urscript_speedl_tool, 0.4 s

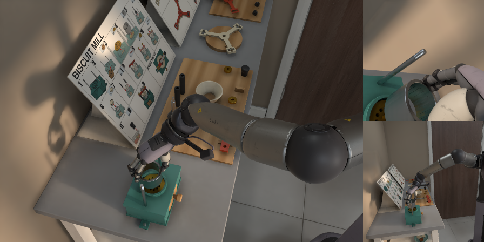R -78 760 435, -13 99 -5, -91 -14 -38, 53, tips 13 9 104, 20 77 107, 5 74 105, -8 36 47. Base. Camera 893, 0 79 61, 100 1 0

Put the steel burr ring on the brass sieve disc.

speedl(in_tool([-0.001, 0.001, 0.006, -0.02, 0.01, -0.02]), a=5)
rq_move(133)
set_thumb([0.000, 0.000, 0.000])
set_index([0.000, 0.000, 0.000])
set_middle([0.000, 0.000, 0.000])
set_ring([0.000, 0.000, 0.000])
set_base([0.000, 0.000, 0.000])
